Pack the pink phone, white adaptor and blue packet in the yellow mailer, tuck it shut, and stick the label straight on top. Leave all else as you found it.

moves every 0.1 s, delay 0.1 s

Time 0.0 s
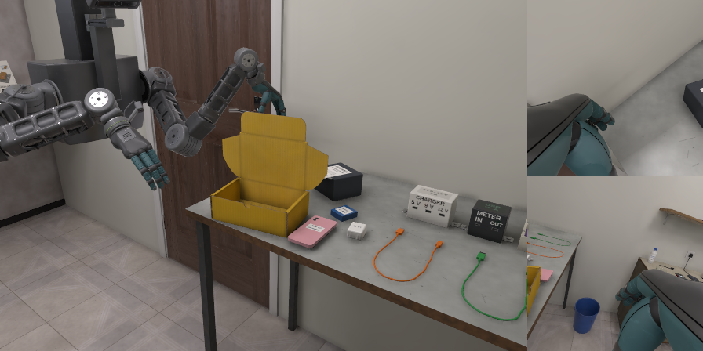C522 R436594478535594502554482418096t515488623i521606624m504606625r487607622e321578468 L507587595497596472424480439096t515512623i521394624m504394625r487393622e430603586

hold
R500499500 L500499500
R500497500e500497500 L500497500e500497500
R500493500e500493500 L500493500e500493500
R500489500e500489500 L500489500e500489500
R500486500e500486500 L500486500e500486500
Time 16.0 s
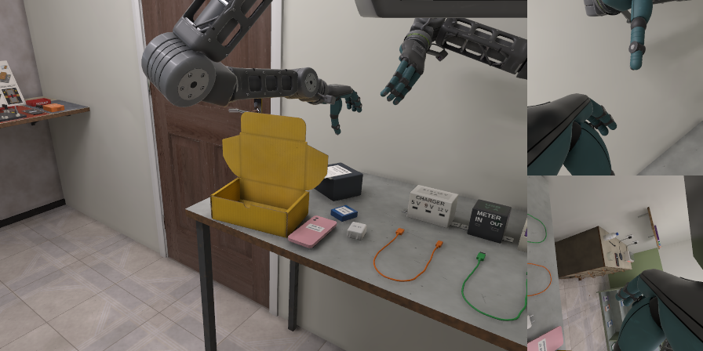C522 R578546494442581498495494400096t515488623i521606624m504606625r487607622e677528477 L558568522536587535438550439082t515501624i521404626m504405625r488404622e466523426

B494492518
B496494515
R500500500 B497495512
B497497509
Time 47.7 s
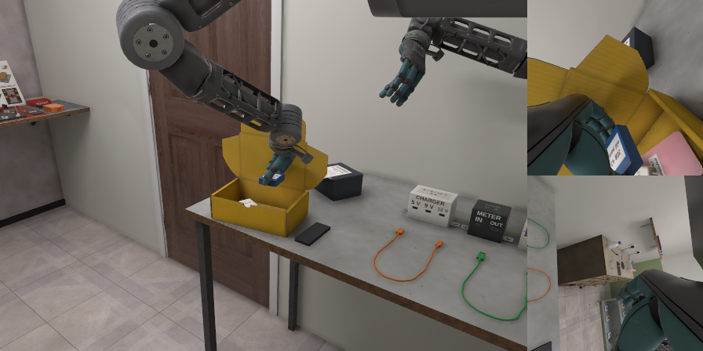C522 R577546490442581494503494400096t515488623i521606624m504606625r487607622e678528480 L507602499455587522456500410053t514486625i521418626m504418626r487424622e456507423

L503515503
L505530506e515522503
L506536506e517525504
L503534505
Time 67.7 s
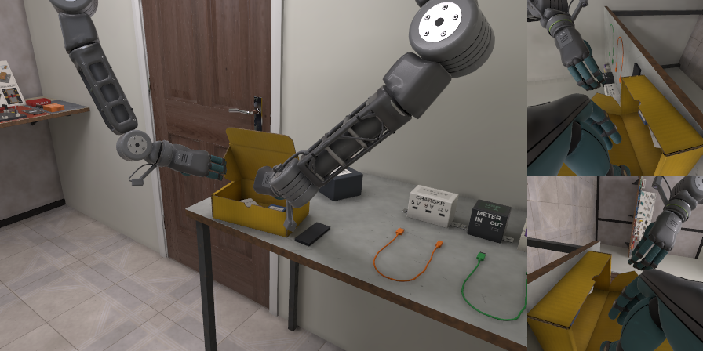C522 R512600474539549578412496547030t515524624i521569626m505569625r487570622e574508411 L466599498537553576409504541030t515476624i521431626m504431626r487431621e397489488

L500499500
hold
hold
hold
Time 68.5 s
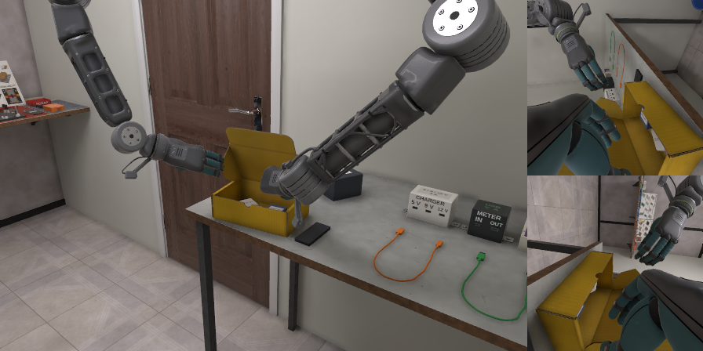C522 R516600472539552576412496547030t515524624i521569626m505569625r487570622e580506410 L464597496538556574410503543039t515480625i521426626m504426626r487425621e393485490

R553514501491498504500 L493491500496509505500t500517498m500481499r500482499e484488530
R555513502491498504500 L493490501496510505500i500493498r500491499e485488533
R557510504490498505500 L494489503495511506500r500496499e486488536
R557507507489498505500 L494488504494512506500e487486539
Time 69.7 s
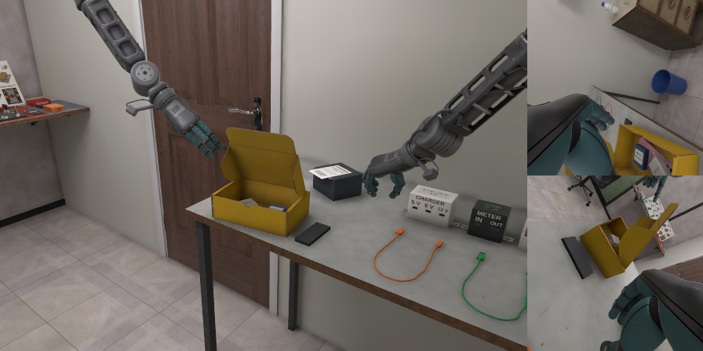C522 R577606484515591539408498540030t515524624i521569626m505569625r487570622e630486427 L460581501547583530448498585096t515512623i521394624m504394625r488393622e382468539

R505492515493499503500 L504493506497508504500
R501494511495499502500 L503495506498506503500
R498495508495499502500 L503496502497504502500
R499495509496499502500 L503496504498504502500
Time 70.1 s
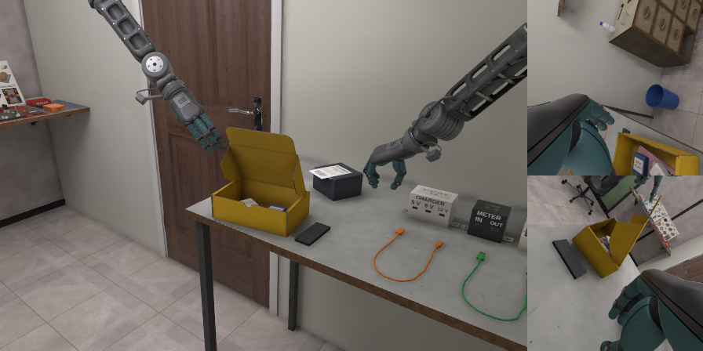C522 R578602490510595530408498538030t515524624i521569626m505569625r487570622e635483433 L462579503544587522458499591096t515512623i521394624m504394625r488393622e385467549

R498495511496499502500 L504496505498505503500
R495496511495500503500 L504496503497505503500
R493496513494500503500 L505496505498505503500
R493495514495499503500e505503516 L505495505498506503500
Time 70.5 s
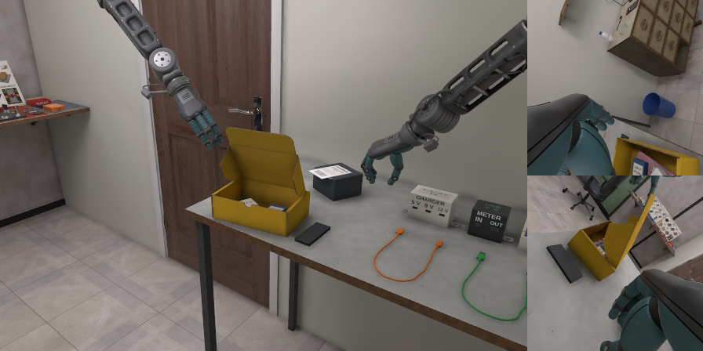C522 R577601494507597523407498537030t515524624i521569626m505569625r487570622e638483438 L463577504542589516464500593096t515512623i521394624m504394625r488393622e388467556

R492495513495499503500e505502516 L505495504497506503500
R492495515494499502500e503504516 L507495506497506503500
R480495523490498504500e498514521 L510493508495510506500
R468496534487497506500e493525531 L515490511494514508500
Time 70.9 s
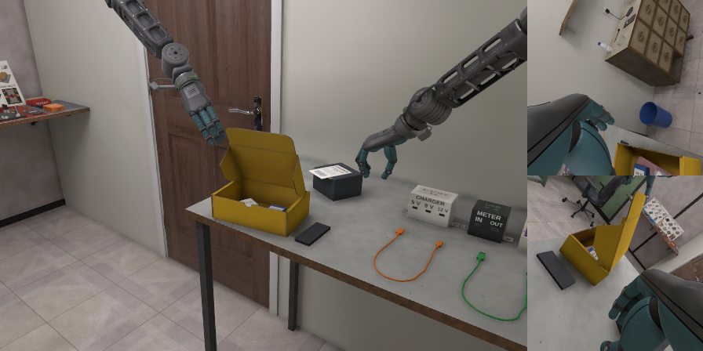C522 R574599499503599515407498536030t515524624i521569626m505569625r487570622e639484444 L465575506539592509472503596096t515512623i521394624m504394625r488393622e389467559

R460498541486497507500e488533538 L518489513493515508500
R456503537486498507500e483535542 L517491510493514508500
R454508533487498506500 L516492508494513507500
R454511531488498505500 L516493507495512507500
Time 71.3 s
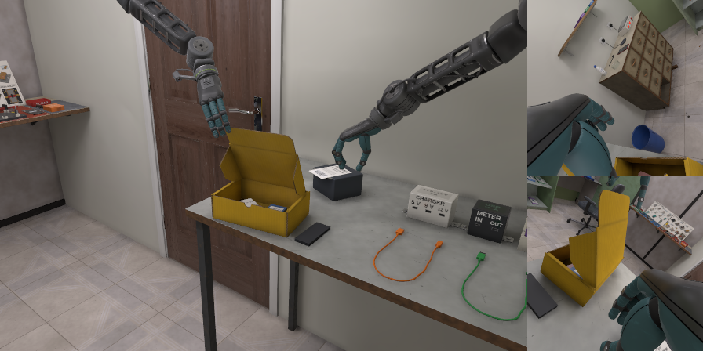C522 R561598511495600498406496533030t515524624i521569626m505569625r487570622e634497459 L471572510530595495489509599096t515512623i521394624m504394625r488393622e394472565

R453514528490499505500 L515495506495511506500
R453517526491499504500 L515496505496510506500
R453520524492499504500 L514497504496509505500
R453522524492499504500 L514497503496509505500
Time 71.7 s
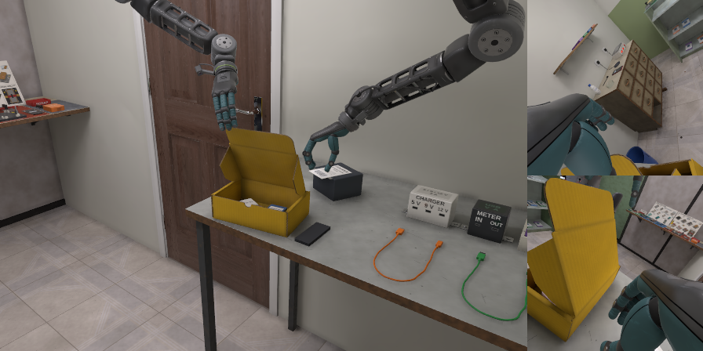C522 R538604524488597479405495532030t515524624i521569626m505569625r487570622e621510476 L478569512518597482506517598096t515512623i521394624m504394625r488393622e403480571

R456523521492499503500 L516498503496510506500
R459521519493499503500 L520499502495512507500
R472515513496499502500 L529500501493515509500
R486508506 L537501498491519511500
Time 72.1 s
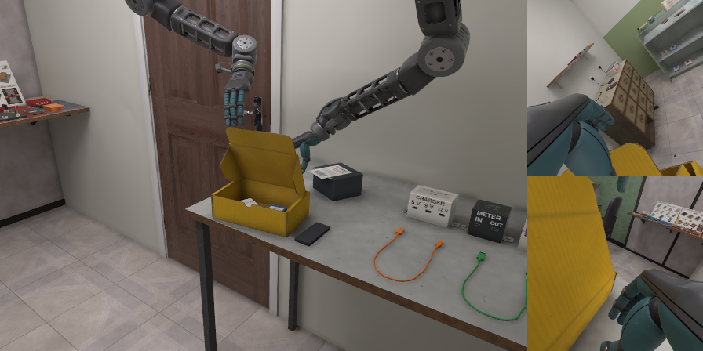C522 R519613533483593468405494531030t515524624i521569626m505569625r487570622e600519489 L484568513507596474519524595096t515512623i521394624m504394625r488393622e415488576

R498504501500500500500 L542502495491520510500
L538503493492518509500
L523502495495511506500
hold
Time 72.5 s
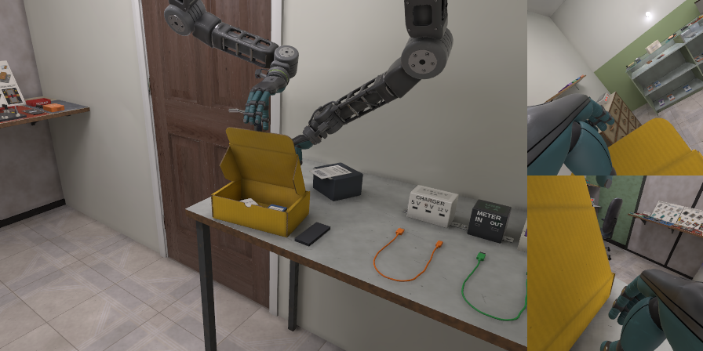C522 R515615534483593466405493530030t515524624i521569626m505569625r487570622e595520492 L497568512487592464537538585096t515512623i521394624m504394625r488393622e444502580

hold
hold
hold
hold
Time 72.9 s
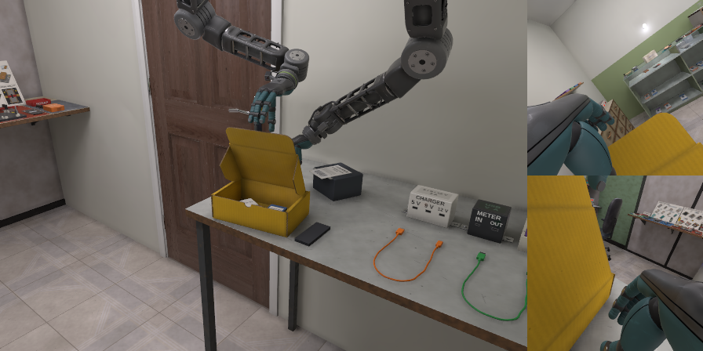C522 R515615534483593467405493530030t515524624i521569626m505569625r487570622e595520492 L501568511481591462541542581096t515512623i521394624m504394625r488393622e448503579

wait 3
Lt500504499i500495498m500497499
Lt500512495i500487493m500490495r500495497
Lt500518489i500481488m500484490r500486492
Lt500518487i500483488m501485489r500484489
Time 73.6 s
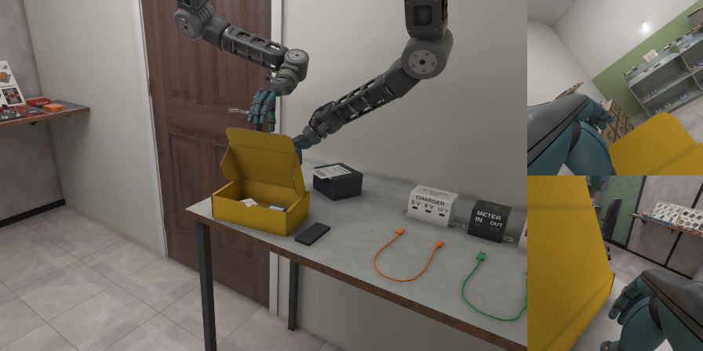C522 R515615534483593467405493530030t515524624i521569626m505569625r487570622e595520492 L501568511481591462541542581096t515517621i521388621m503390624r488392621e448503579

Lt503513489i500490491m501486489r500484487
Lt502506493i500495494m500491492
Lt500503497r500493494
Lt498501498m500498498
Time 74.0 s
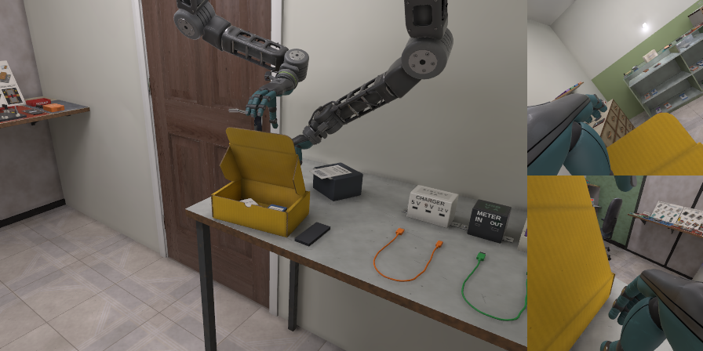C522 R515615534483593467405493530030t515524624i521569626m505569625r487570622e595520492 L501568511481591462541542581096t517536608i521372609m504372610r487373607e448503579

R499501499 L500502500
R497507494 L500509499t499500500
R494513489 L500517499
R493516487 L500520499
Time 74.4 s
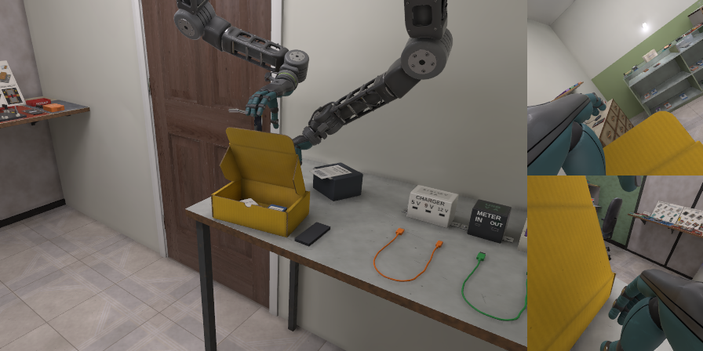C522 R515616534483593467405493530030t515524624i521569626m505569625r487570622e595521491 L501569511481591462541542581096t515537606i521371607m504370608r487369604e448504579

R493514489 L501520500
R495509491 L501520499
R497505493 L501520499
R498503494 L501520500
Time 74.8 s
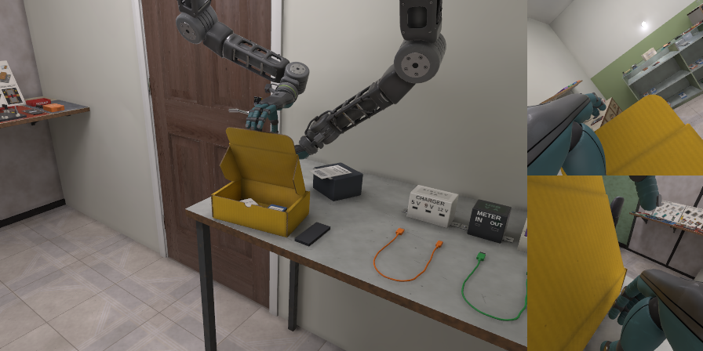C522 R512622529483593467405493530030t515524624i521569626m505569625r487570622e591523489 L501578510481590462541543581096t515536607i521371607m504370608r487369604e450507576

R497503494 L499521498
L495520490501500500500
L492519484502500499500
L490519481
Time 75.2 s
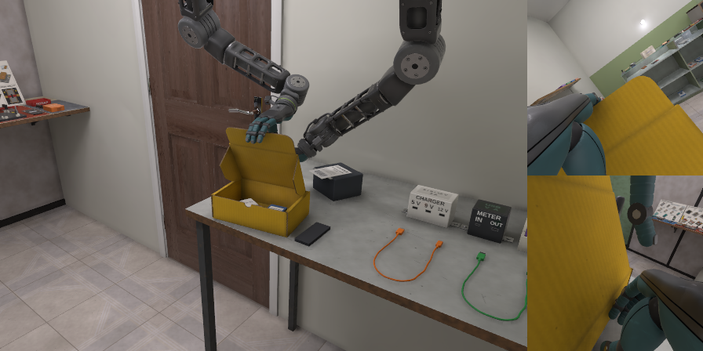C522 R511623526483593467405493530030t515524624i521569626m505569625r487570622e590523488 L500587509481591462541542581096t515536607i521371607m504370608r487369604e452510573

L489521481502500499500
L490522481503500498500i500502502e501507491
L491523483506500497500i500503503
L492525486514500493500i500504504
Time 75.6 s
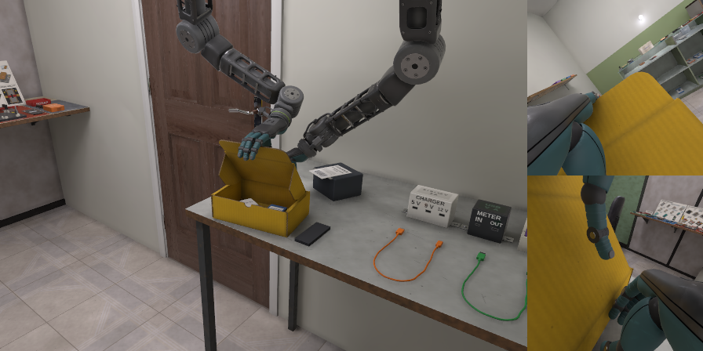C522 R511623526483593467405493530030t515524624i521569626m505569625r487570622e590523488 L496595500482592465541540582096t515536607i521368604m504370608r487369604e451513569

L493527488522500489500
L495526492524500487500i500505504
Ri501501500 L499522498522500487500
L504514507518500490500i501505504
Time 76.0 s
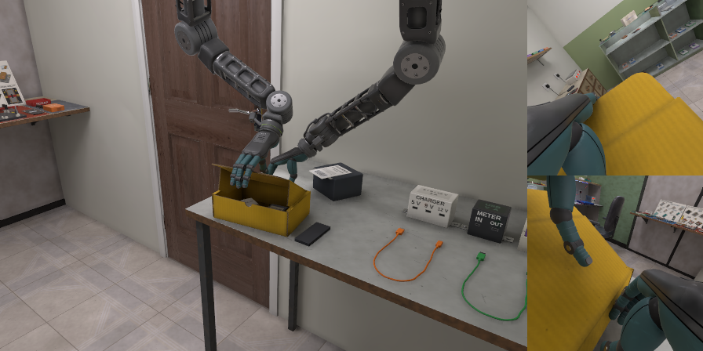C522 R511623527483593467405493530030t515524624i520569625m505569625r487570622e590523489 L493605495494599490545512589096t515536607i521368605m504370608r487369604e450515566

L509506515514500492500i501505504
L511500520511500493500i501506505
L511496522511500494500i500507506
Ri502503500 L511495523515500493500i500508507
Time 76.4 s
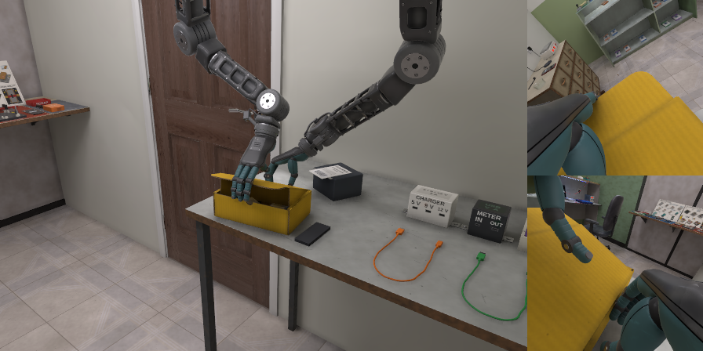C522 R512623528483593468405493531029t515524624i520568625m505569625r487570622e590523489 L494608497505600509545490589096t515536607i522367604m504370608r487369604e449515566

Ri502503501 L511495523518500491500i500509508
Ri503504501 L511495522521500489500i500511509
Ri503503501 L509494519523500488500i500510508
Ri504503501 L507492514525500487500i500506504
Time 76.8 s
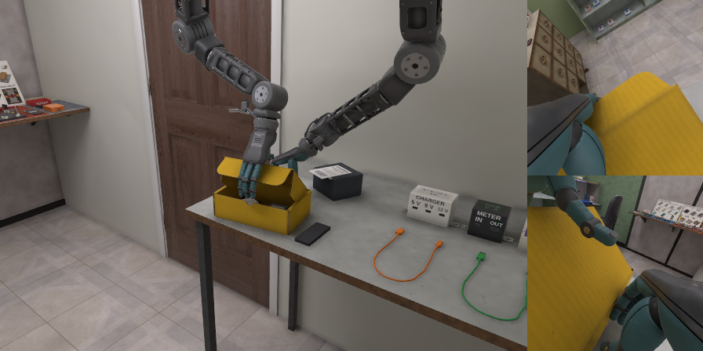C522 R512623527483593467405493531030t515524624i520568625m505569625r487570622e590523489 L499605506516593533542463583096t515536607i521372609m504370608r487369604e448514567

L506493511524500487500
L504495507515500491500i500501500
L501498502504500498500i500500499
Ri501502500 L498501497491500505500i500498498
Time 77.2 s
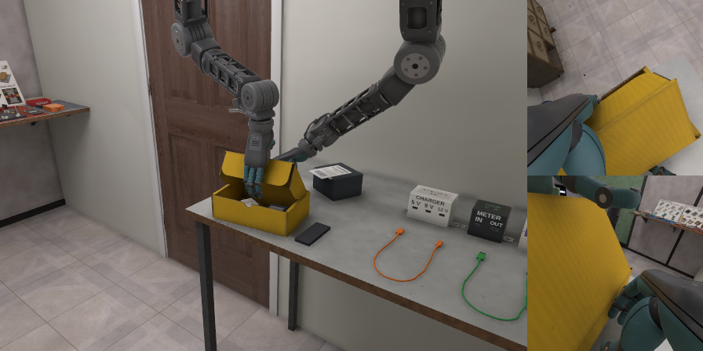C522 R512623527483593467405493531030t515524624i522570626m505569625r487570622e590523489 L501602511529576558534435568096t515536607i521376611m504370608r487369604e447516563

L496502492481501510500i500498498
L495502491476500513500i500498498
Ri500501500 L494502489475500513500i500498499
L494500488474500513500i500498499
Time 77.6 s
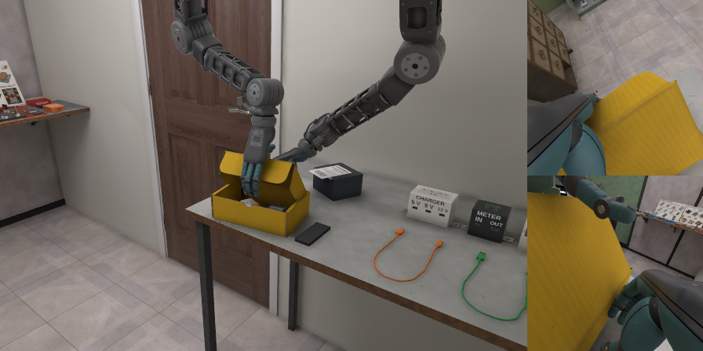C522 R511623527483593467405493530031t515524624i523570625m505569625r487570622e590523488 L499602508520589541540454579096t515536607i521373608m504370608r487369604e447514566

Ri499501500 L494496488474500513500
Ri499501500 L494489487475500512500i500499500
Ri499500500 L495483488477499511500
Ri499499500 L499477496482499509500
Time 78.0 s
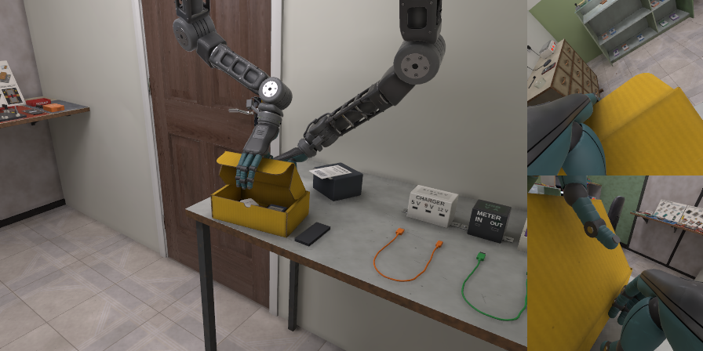C522 R511623526483593467405493530031t515524624i522571625m505569625r487570622e590523488 L496601501503600507545493589096t515536607i521370607m504370608r487369604e448512570

L503475504488500506500
Ri500499500 L503484505494500503500
hold
L500500500
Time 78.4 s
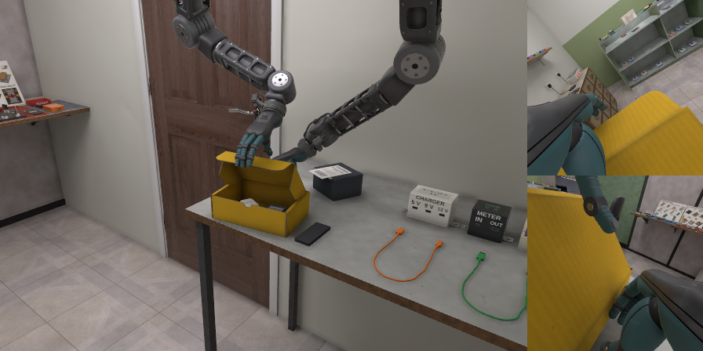C522 R511623526483593467405493530030t515524624i521570625m505569625r487570622e590523488 L496592500494599488545514588096t515536607i521370607m504370608r487369604e448510573

hold
L500499500t500495504i500509507m500507506r500507506
L499495498502500499500t500488509i500514510m500512510r500512510
L499492497504500498500t500489509i500514510m500512510r500512509
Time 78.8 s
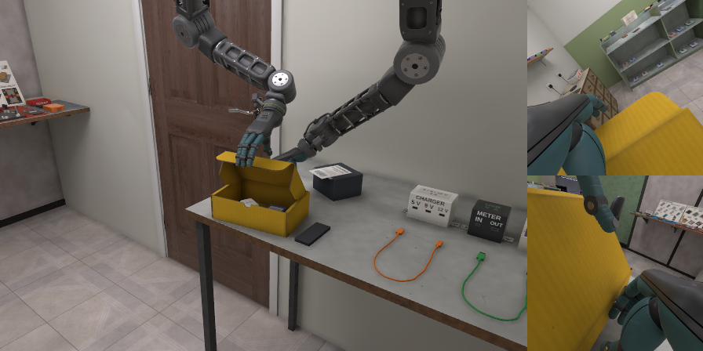C522 R511623526483593467405493530030t515524624i521569625m505569625r487570622e590523488 L496592500494599487544514589096t515535607i521372609m504371610r487371606e448509573

L498490496505500498500t500491506i500512508m500512508r500512508
L498490496504500498500t500494504i500511507m500512508r500511507
L497489496504500498500i500511506m500512506r500510506
L497489496504500498500t500496502i500512504m500512503r500511504
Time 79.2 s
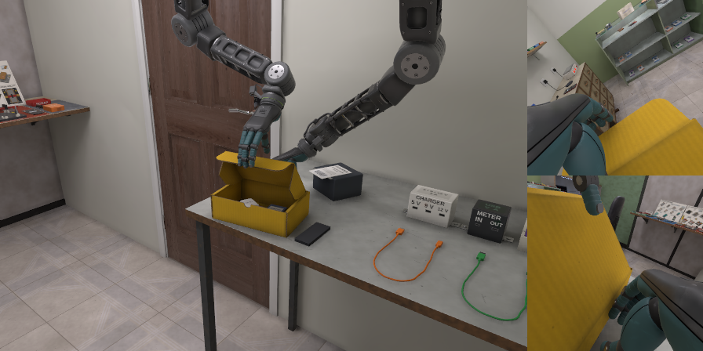C522 R511623526483593467405493530030t515524624i521569625m505569625r487570622e590523488 L495588499497600493545507589096t515523617i521389621m504388622r488387618e447509573

L498490496505500498500t500495503i500512502m500512501r500511502
L498490496505500498500t500492504i500512500m500512500r500512501
L498490496504501497500t500491504i500505500m500511500r500512500
L498491497503501498500t500489503i500505500m500505500r500504500
